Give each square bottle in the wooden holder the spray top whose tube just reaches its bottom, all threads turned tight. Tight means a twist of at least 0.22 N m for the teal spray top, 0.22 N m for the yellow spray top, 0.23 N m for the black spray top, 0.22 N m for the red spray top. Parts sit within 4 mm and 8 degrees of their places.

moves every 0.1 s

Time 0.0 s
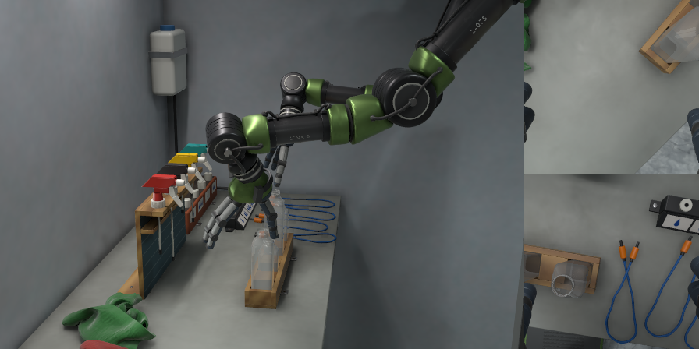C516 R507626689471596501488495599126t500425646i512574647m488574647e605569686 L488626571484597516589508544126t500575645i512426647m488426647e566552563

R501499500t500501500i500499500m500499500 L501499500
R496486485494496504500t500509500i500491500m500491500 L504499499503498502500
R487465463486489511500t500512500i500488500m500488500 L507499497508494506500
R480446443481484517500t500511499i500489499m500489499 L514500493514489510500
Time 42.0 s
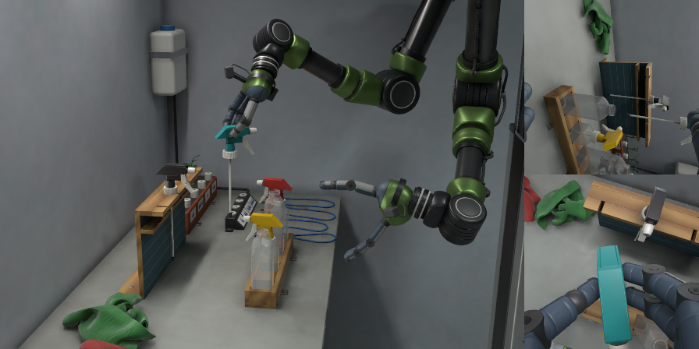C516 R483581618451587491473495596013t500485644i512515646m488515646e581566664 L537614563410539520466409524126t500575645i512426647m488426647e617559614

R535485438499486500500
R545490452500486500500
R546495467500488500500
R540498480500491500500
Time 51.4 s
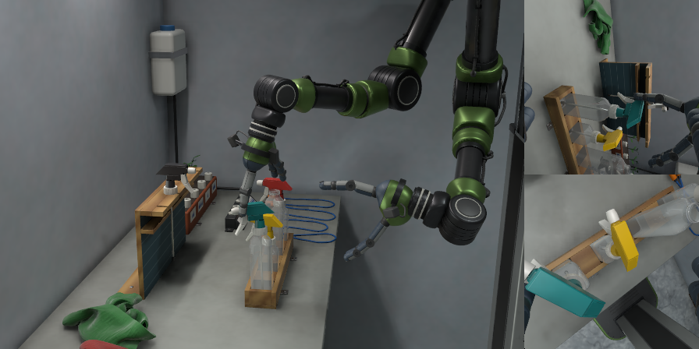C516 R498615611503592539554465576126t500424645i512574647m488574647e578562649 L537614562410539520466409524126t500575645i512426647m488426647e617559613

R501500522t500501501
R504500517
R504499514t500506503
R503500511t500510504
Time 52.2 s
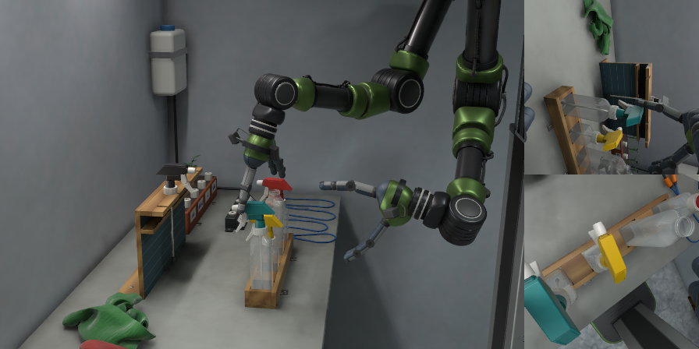C516 R498615617503592539554466577126t500418642i512574647m488574647e580564653 L537614562410539520466409524126t500575645i512426647m488426647e617559614

Rt500518507
Rt500518507
R502500504t500514506i500497500m500497500
R499502497t500506503i500489500m500489500
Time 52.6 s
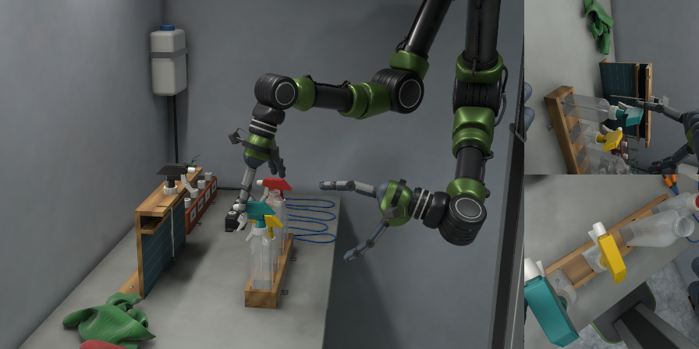C516 R498615617503592539554466577126t500421644i512573647m488573647e581564653 L537614562410539520466409524126t500575645i512426647m488426647e617559614

R494504487t500505502i500488500m500489499
R492505481t500504502i500489500m500490499
R492505479t500502501i500489500m500490500
R492504479i500489500m500488500
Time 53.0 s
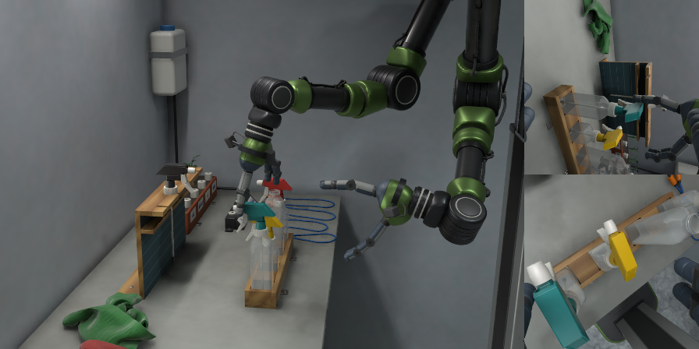C516 R496616612503592539555465576116t500425646i512558647m488559647e577561649 L537614563410539520466409524126t500575645i512426647m488426647e617559614

R493502480i500489500m500488500
R494498480i500489500m500489500
R494491481i500489500m500489500
R494479483i500489500m500488500
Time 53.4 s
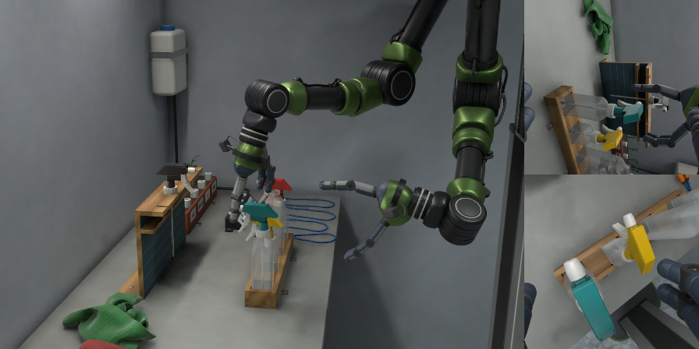C516 R493616606503592540555465576102t500425646i512545647m488544647e573558645 L537614562410539520466409524126t500575645i512426647m488426647e617559614

R493468487499498502500i500488500m500488500
R490461500497492507500t500502501i500499500m500499500
R487459516494484514500t500512502i500496499m500496499
R479462532492479519500t500505500i500495500m500495500
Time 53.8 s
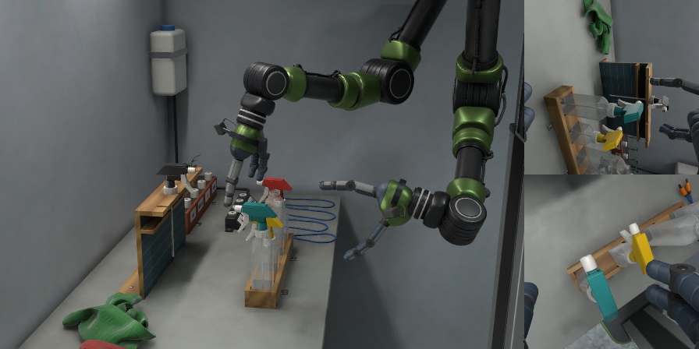C516 R489605604494593537551471581091t500429647i512537647m488536647e573558645 L537614562410539520466409524126t500575645i512426647m488426647e617559613

R469465542492476521500t500509499i500495500m500495500
R458469547492477521500t500507498i500496500m500497500
R451473547493479519500t500509499
R447480545493482517500t500510499
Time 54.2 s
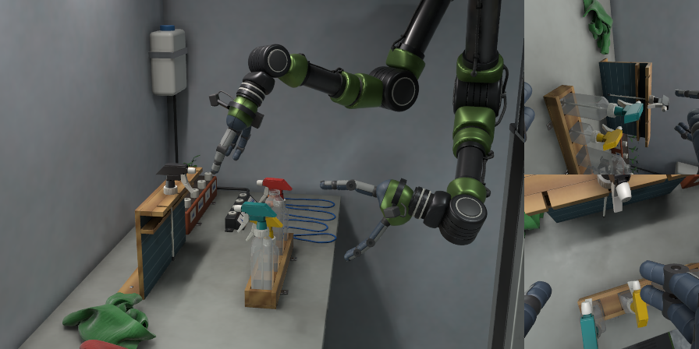C516 R476595617465591523532489594074t500440646i512532647m488532647e577563656 L537614563410539520466409524126t500575645i512426647m488426647e617559613

R445488541494484515500t500511500
R449500535496488512500t500512500
R454511528497491509500t500512500
R463517520t500512500
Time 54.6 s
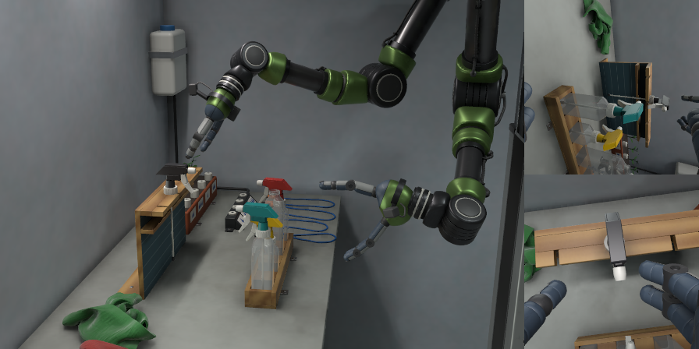C516 R459594629450586511518498598060t500454646i512531647m488532646e572561662 L537614563410539520466409524126t500575645i512426647m488426647e617559613

R472518514499497504500t500512500
R483513508t500503500i500497500m500497500
Rt500510498i500491498m500490498
Rt500505500i500501500m500500501
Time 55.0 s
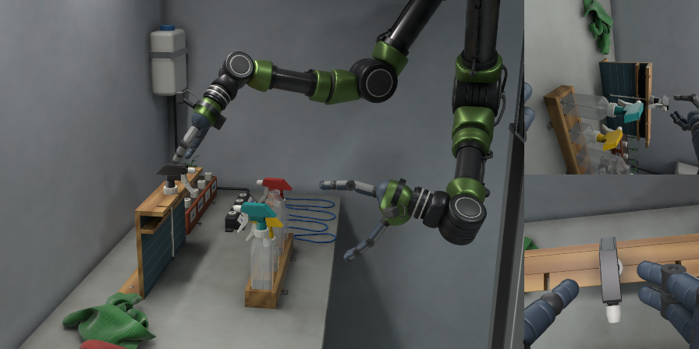C516 R451598633447585509516499599050t500463646i512530647m488530646e567559664 L537614563410539520466409524126t500575645i512426647m488426647e617559614

Rt500508499i500498500m500497500
Rt500500501i500505501m500505501
hold
hold
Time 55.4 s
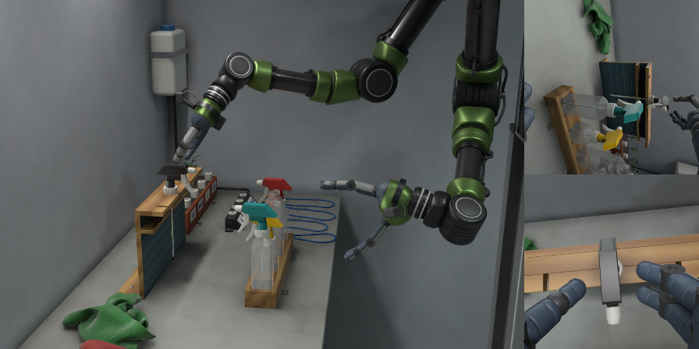C516 R451599633447584509516500599044t500469645i512530647m488530647e567559664 L537614563410539520466409524126t500575645i512426647m488426647e617559614

hold
R498504500t500505500i500495500m500495500
R495509501
R491515501500499500500t500506500i500495500m500494500
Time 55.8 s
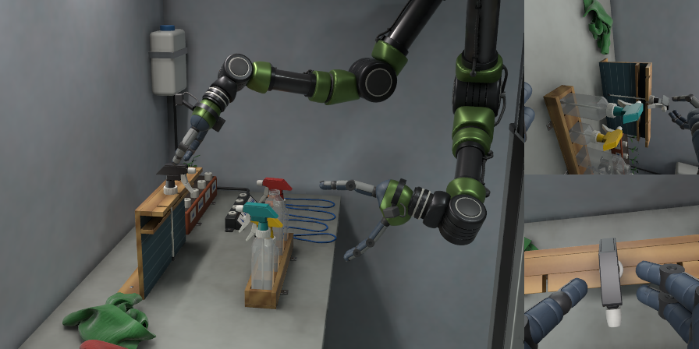C516 R450600633447584509516500599039t500472646i512528647m488527647e567559664 L537614563410539520466409524126t500575645i512426647m488426647e617559614

R488518501t500506500i500495500m500495500
R488518501t500505500i500495500m500495500
R491515502499500500500t500506500i500495500m500494500
R495509501t500506500i500495500m500495500
